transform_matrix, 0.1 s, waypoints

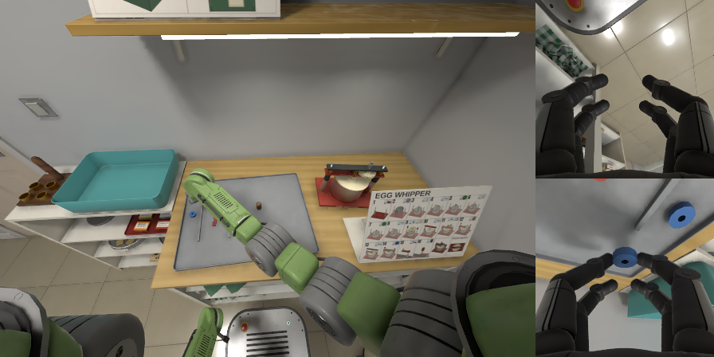R 605 267 937, 45 28 -85, -53 84 -1, 24, tips 19 -19 147, 18 21 146, -18 15 145, -18 -17 145. L 130 259 544, -9 23 -97, -83 51 20, 40, tips 18 28 147, 18 -28 147, -18 -28 147, -18 28 147. Base. Camera 109 8 1620, 64 -5 -77, -7 -100 1
right matrix: -0.712 -0.535 0.455 0.605 -0.456 0.845 0.279 0.267 -0.534 -0.009 -0.846 0.937; gripper: 0.024; thumb: 0.019 -0.019 0.147; index: 0.018 0.021 0.146; middle: -0.018 0.015 0.145; ring: -0.018 -0.017 0.145
left matrix: -0.543 -0.834 -0.095 0.130 -0.827 0.512 0.231 0.259 -0.144 0.204 -0.968 0.544; gripper: 0.040; thumb: 0.018 0.028 0.147; index: 0.018 -0.028 0.147; middle: -0.018 -0.028 0.147; ring: -0.018 0.028 0.147
base: 0.000 0.000 0.000

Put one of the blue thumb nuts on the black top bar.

right matrix: -0.719 -0.531 0.448 0.605 -0.449 0.847 0.284 0.259 -0.530 0.003 -0.848 0.939; gripper: 0.009; thumb: 0.019 -0.016 0.145; index: 0.018 0.015 0.145; ring: -0.018 -0.018 0.145
left matrix: -0.543 -0.834 -0.095 0.130 -0.826 0.510 0.240 0.256 -0.152 0.209 -0.966 0.546; gripper: 0.039
base: 0.000 -0.001 -0.001
